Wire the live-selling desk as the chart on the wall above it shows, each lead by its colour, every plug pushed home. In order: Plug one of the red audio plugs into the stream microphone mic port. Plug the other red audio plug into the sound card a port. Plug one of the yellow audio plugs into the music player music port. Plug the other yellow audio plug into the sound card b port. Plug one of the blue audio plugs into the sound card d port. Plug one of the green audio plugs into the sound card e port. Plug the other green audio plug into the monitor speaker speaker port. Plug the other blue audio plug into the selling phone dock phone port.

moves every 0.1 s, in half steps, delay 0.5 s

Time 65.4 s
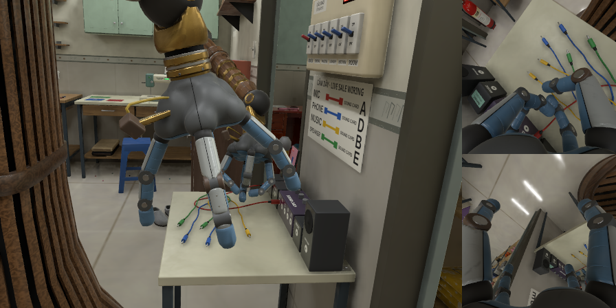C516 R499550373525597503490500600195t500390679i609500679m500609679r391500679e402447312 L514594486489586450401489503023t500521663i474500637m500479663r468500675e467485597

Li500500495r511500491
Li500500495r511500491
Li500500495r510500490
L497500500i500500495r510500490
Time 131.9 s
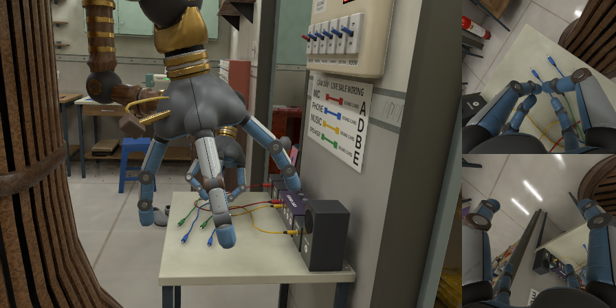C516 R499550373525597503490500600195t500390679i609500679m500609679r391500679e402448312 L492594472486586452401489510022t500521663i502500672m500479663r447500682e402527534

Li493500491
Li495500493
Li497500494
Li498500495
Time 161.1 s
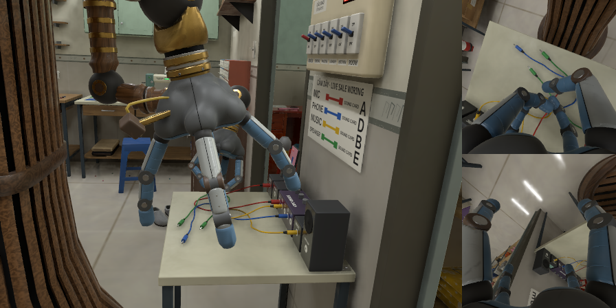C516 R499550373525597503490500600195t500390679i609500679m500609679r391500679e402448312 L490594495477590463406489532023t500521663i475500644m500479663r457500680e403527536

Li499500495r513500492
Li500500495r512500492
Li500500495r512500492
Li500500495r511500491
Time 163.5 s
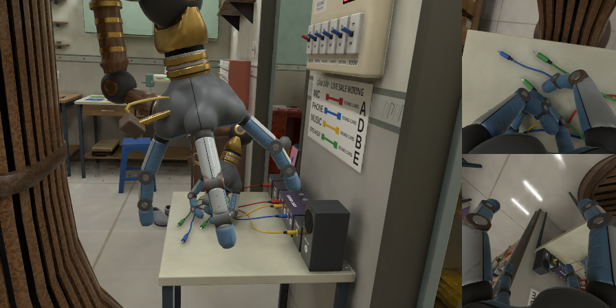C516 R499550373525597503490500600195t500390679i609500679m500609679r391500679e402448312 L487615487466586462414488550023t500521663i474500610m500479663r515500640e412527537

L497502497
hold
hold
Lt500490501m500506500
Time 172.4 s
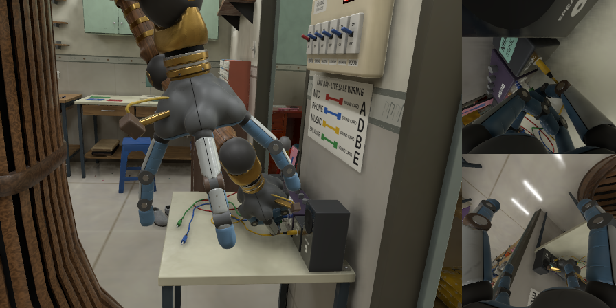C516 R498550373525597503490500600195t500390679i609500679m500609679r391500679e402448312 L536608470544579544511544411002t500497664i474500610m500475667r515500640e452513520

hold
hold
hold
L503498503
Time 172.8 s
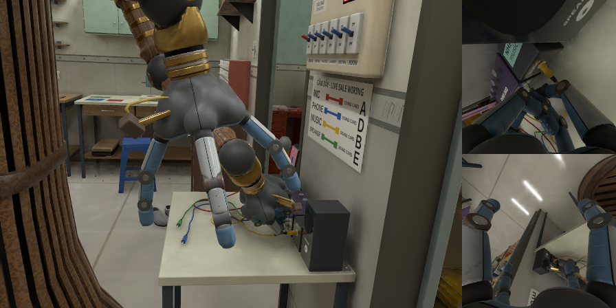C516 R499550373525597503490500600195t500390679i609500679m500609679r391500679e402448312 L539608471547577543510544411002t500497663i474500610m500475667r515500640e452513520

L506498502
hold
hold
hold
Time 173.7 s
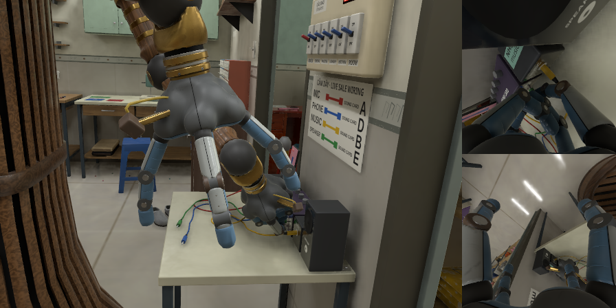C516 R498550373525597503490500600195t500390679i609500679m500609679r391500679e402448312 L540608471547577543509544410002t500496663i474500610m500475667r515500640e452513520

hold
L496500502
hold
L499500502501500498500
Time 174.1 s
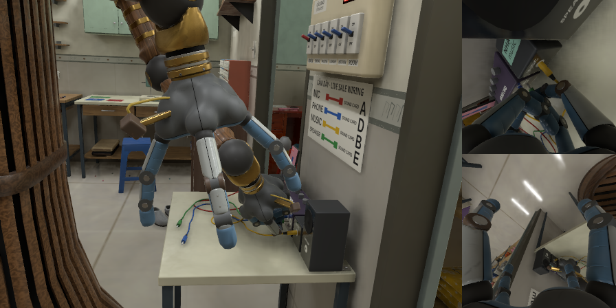C516 R499550373525597503490500600195t500390679i609500679m500609679r391500679e402448312 L536608470546577543510544411002t500496663i474500610m500475667r515500640e450515521

L506500502501504493500
L510500504501506490500
L512500505501504493500
L513500503
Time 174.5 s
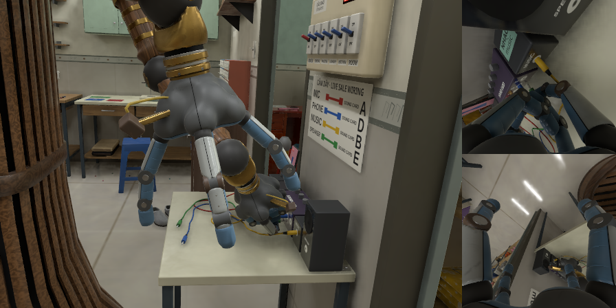C516 R498550373525597503490500600195t500390679i609500679m500609679r391500679e402448312 L535608470547577543510544411002t500497663i474500610m500475667r515500640e449515521

L511498502
L509498502
L506498502498500499500
hold
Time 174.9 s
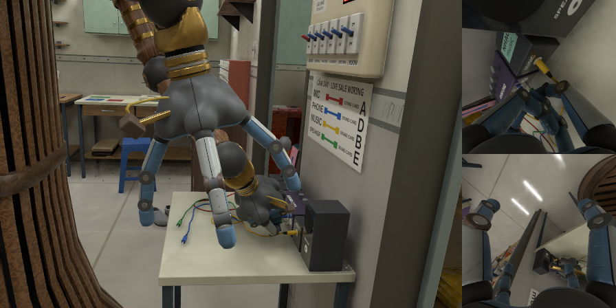C516 R499550373525597503490500600195t500390679i609500679m500609679r391500679e402448312 L537608470551575543510544411002t500497663i474500610m500475667r515500640e449515522

hold
L494498500
L484498500
L479498500
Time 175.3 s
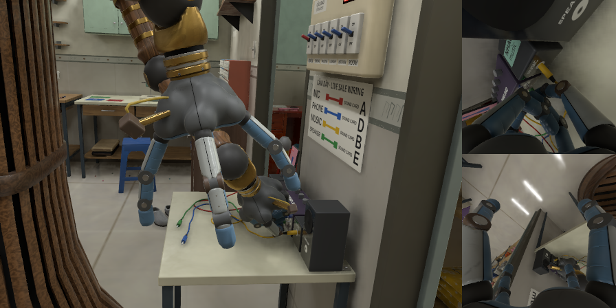C516 R498550373525597503490500600195t500390679i609500679m500609679r391500679e402448312 L539609471552574542509544411002t500496663i474500610m500475667r515500640e450514521

L477498502
L486498501
hold
hold
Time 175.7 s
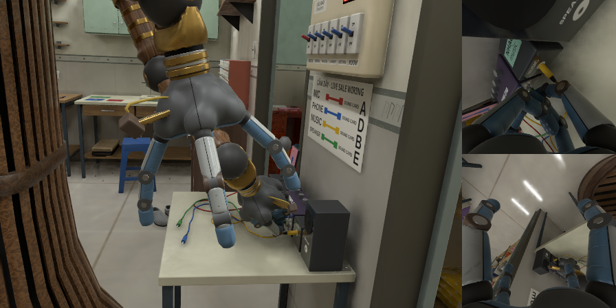C516 R498550373525597503490500600195t500390679i609500679m500609679r391500679e402448312 L539608471552574542509544410002t500497663i474500610m500475667r515500640e449515522

hold
L503498503499496507500
L506496502499490513500
L508494499500488516500
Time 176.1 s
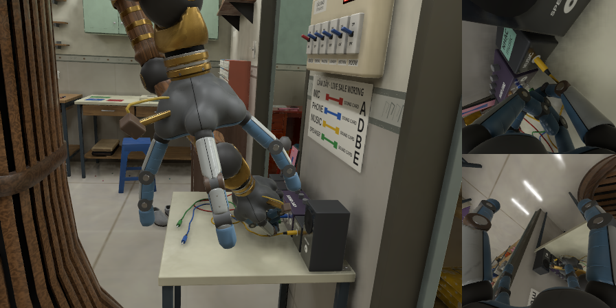C516 R499550373525597503490500600195t500390679i609500679m500609679r391500679e402448312 L535608470552574542509543410002t500497663i474500610m500475667r515500640e447516523

L509494502500488516500
L511496502499492510500
L513498503
L510496504
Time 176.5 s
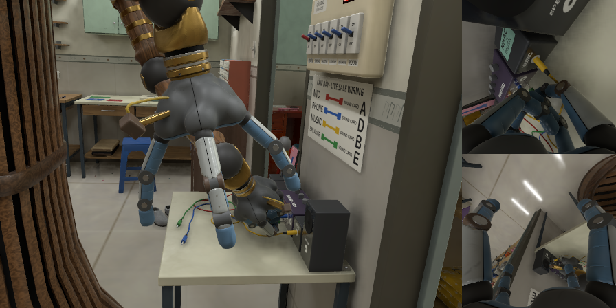C516 R499550373525597503490500600195t500390679i609500679m500609679r391500679e402448312 L536608470549576543510544411002t500497663i474500610m500475667r515500640e449514521

L507496504
L507500504
hold
hold
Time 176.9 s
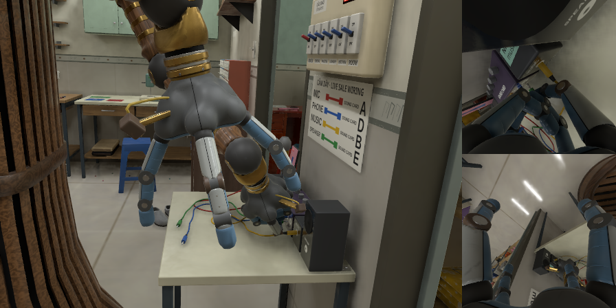C516 R499550373525597503490500600195t500390679i609500679m500609679r391500679e402448312 L538608470539580546512545411002t500496663i474500610m500475667r515500640e455511517

L503500503
L502500501
L493500502
L483500501
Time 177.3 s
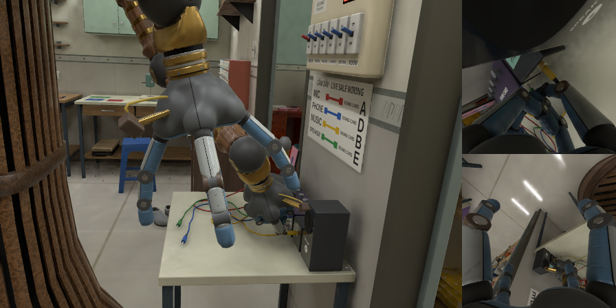C516 R498550373525597503490500600195t500390679i609500679m500609679r391500679e402448312 L539608471539580545512544411002t500497663i474500610m500475667r515500640e455511517

L477500499
L477498499e496502505
L485498502500500500500e502500504
hold
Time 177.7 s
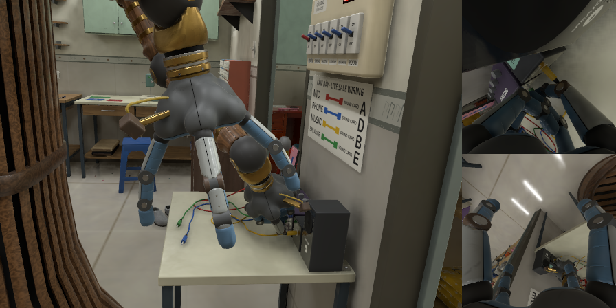C516 R499550373525597503490500600195t500390679i609500679m500609679r391500679e402448312 L539608471539580545512544411002t500496663i474500610m500475667r515500640e455511517

hold
hold
L506498502500500494500
L511498502501500490500
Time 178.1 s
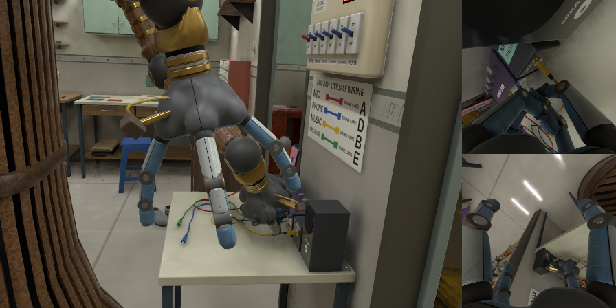C516 R499550373525597503490500600195t500390679i609500679m500609679r391500679e402448312 L535608470539580545512544411002t500496663i474500610m500475667r515500640e453512519

L513498503501500493500
L515498505
L513498503
L509498502
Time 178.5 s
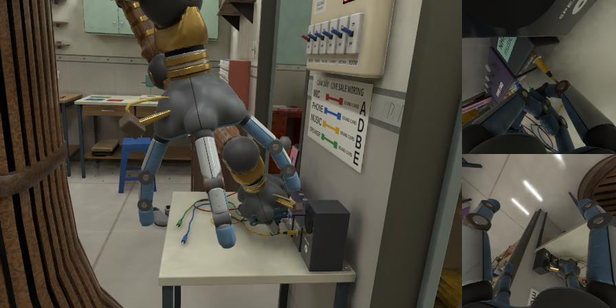C516 R499550373525597503490500600195t500390679i609500679m500609679r391500679e402448312 L535608470539580545512544411002t500497663i474500610m500475667r515500640e453512519

L506500502
hold
L503500503501498498500
hold
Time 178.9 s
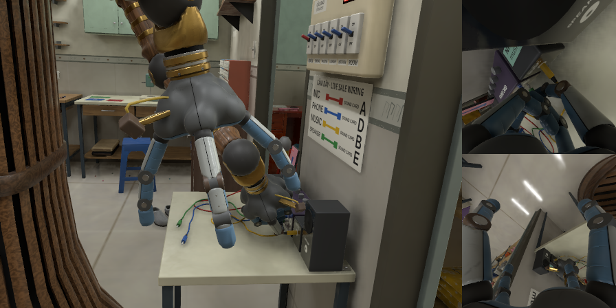C516 R498550373525597503490500600195t500390679i609500679m500609679r391500679e402448312 L538608471542578546514544411002t500497663i474500610m500475667r515500640e454512518

hold
L495500503
L486500501
L479500500
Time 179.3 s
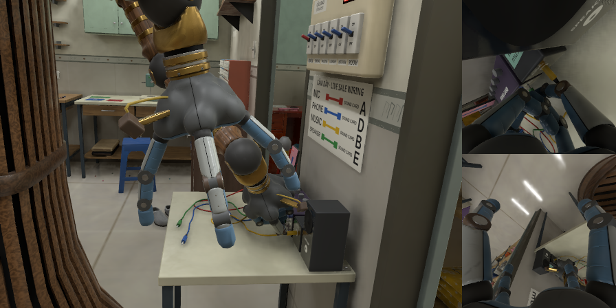C516 R498550373525597503490500600195t500390679i609500679m500609679r391500679e402448312 L539608471543579545513544411002t500496663i474500610m500475667r515500640e454511518

L476498500
L483498501
hold
hold
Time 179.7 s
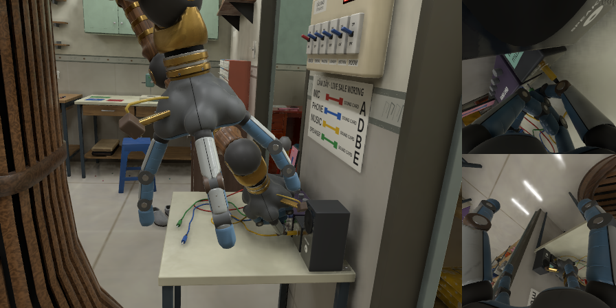C516 R499550373525597503490500600195t500390679i609500679m500609679r391500679e402448312 L539608471543578545514544411002t500496663i474500610m500475667r515500640e454512518

hold
L504500501499504502500
L511500499499508504500
L514500502
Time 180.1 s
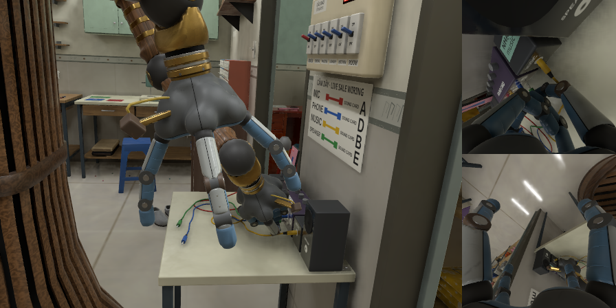C516 R499550373525597503490500600195t500390679i609500679m500609679r391500679e402448312 L535608470543578546514544411002t500497663i474500610m500475667r515500640e452513519

L514498502
L511498502
L510498504
hold
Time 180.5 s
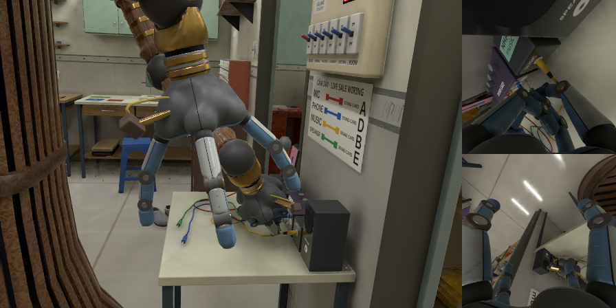C516 R499550373525597503490500600195t500390679i609500679m500609679r391500679e402448312 L536608470543578545513544411002t500497663i474500610m500475667r515500640e452513519

hold
hold
L497500503
L487500502
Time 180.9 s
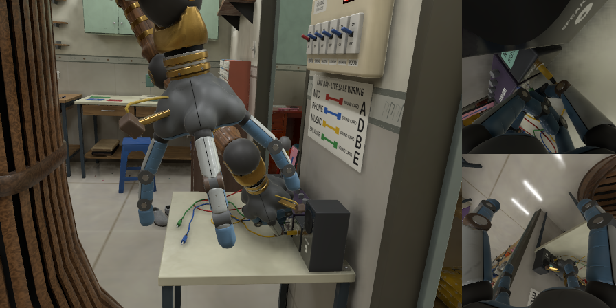C516 R498550373525597503490500600195t500390679i609500679m500609679r391500679e402448312 L539608470543579544510544411002t500496663i474500610m500475667r515500640e454512518

L480500501
L477500499
L484498500
hold
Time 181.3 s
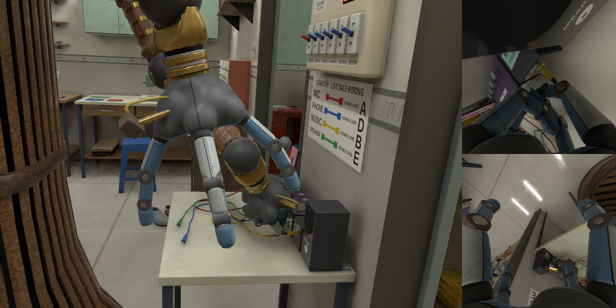C516 R498550373525597503490500600195t500390679i609500679m500609679r391500679e402448312 L539608470543579543509544411002t500497663i474500610m500475667r515500640e453512519

hold
hold
L497498503494500500500
L497496503489500501500
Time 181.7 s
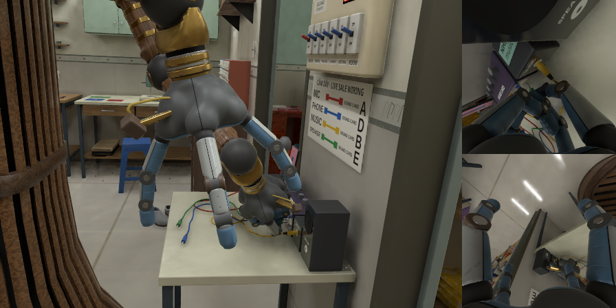C516 R499550373525597503490500600195t500390679i609500679m500609679r391500679e402448312 L536608470543579544510544411002t500497663i474500610m500475667r515500640e451513519

L499494504482498500500
L499494504473496500500
L498494506470496501500e469518539
L498492506473496500500
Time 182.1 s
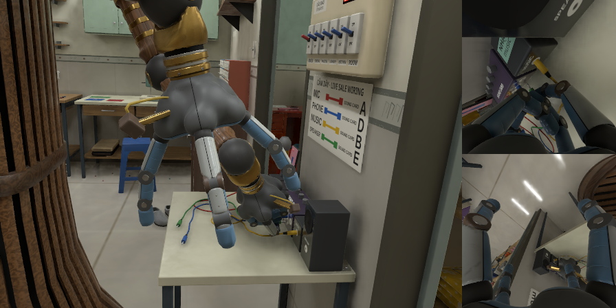C516 R499550373525597503490500600195t500390679i609500679m500609679r391500679e402448312 L536608470543579544510544411002t500496663i474500610m500475667r515500640e451514520

L499494504479496500500
L500496503486498501500
L500496503493500499500
hold
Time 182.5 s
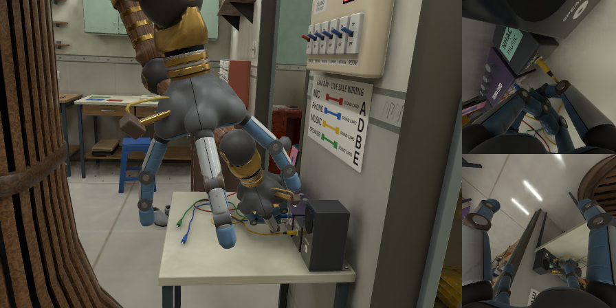C516 R499550373525597503490500600195t500390679i609500679m500609679r391500679e402447312 L535608470541586531512528405002t500496663i474500610m500475667r515500640e444518528

hold
hold
L503500503
L509500502500498500500
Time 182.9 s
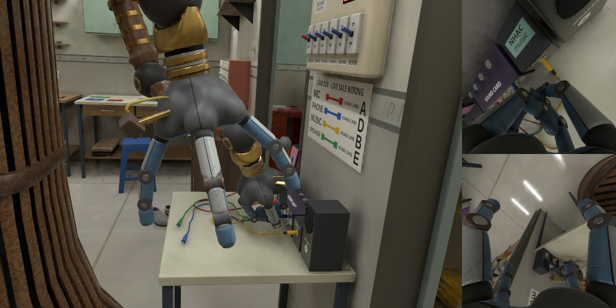C516 R498550373525597503490500600195t500390679i609500679m500609679r391500679e402447312 L536607470540590519514514402002t500497663i474500610m500475667r515500640e439520532

L514498502
L513498503
L510498504
L509496502
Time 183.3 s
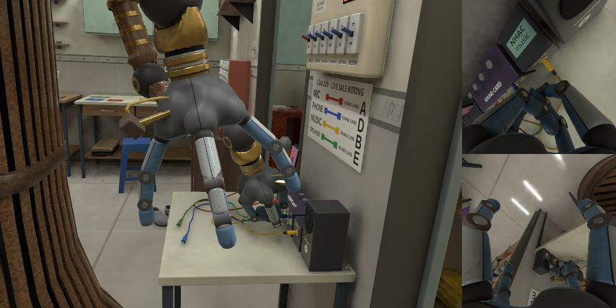C516 R499550373525597503490500600195t500390679i609500679m500609679r391500679e402447312 L536607470540590519514514402002t500497663i474500610m500475667r515500640e439520532

hold
hold
hold
hold
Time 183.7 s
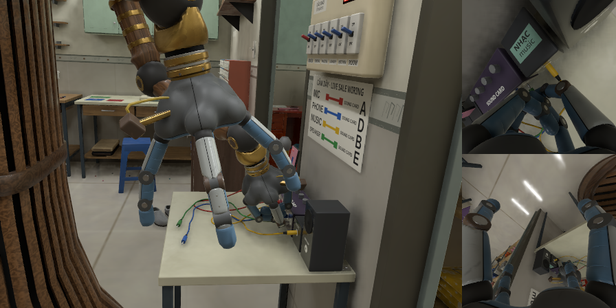C516 R499550373525597503490500600195t500390679i609500679m500609679r391500679e402448312 L539607470540590519515514402002t500496663i474500610m500475667r515500640e441519531

L502500501
L506500502
L506498505
L505498507
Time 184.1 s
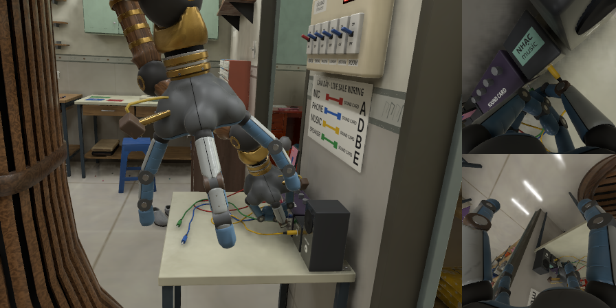C516 R498550373525597503490500600195t500390679i609500679m500609679r391500679e402447312 L540607470540590519515514402002t500497663i474500610m500475667r515500640e442519531

L505496504
L506494502
L503496500
L501498498
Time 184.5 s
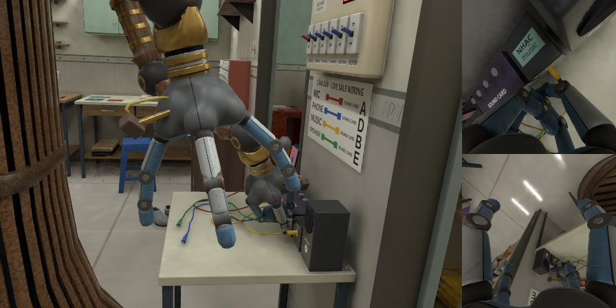C516 R498550373525597503490500600195t500390679i609500679m500609679r391500679e402447312 L540607470540590519515514402002t500497663i474500610m500475667r515500640e443519531

L503500500
L503502500
L504502501
L503500503
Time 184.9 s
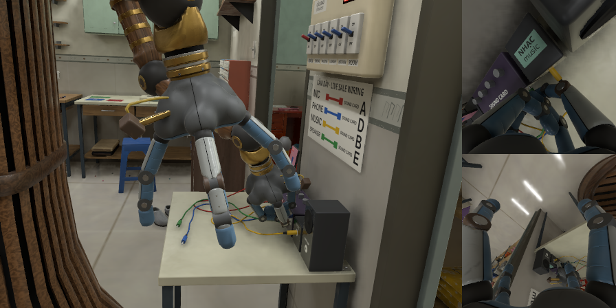C516 R499550373525597503490500600195t500390679i609500679m500609679r391500679e402448312 L541607470540590519515514402002t500496663i474500610m500475667r515500640e443518531

L500498503
L500496503
hold
L499496502
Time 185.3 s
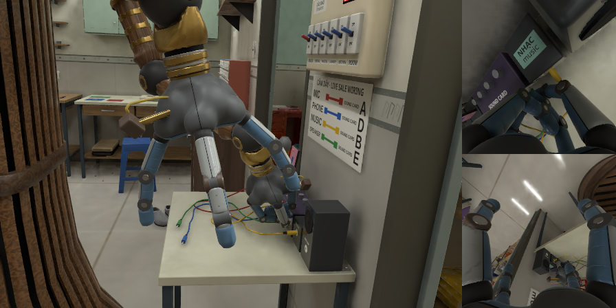C516 R498550373525597503490500600195t500390679i609500679m500609679r391500679e402448312 L541607470540590519515514402002t500496663i474500610m499475667r515500639e444518531

hold
hold
Lt500507506m500499497
Lt500511511m500490503
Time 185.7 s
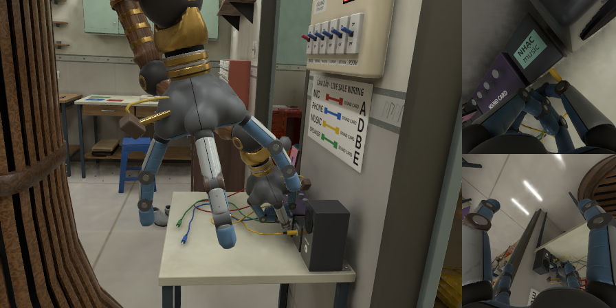C516 R499550373525597503490500600195t500390679i609500679m500609679r391500679e402448312 L541607470540590519515514402002t500497663i474500610m499475667r515500640e444518531

Lt500514513m501487506
Lt500505506m501492505
Lt500498500m500505501
Lt500495498m500506501
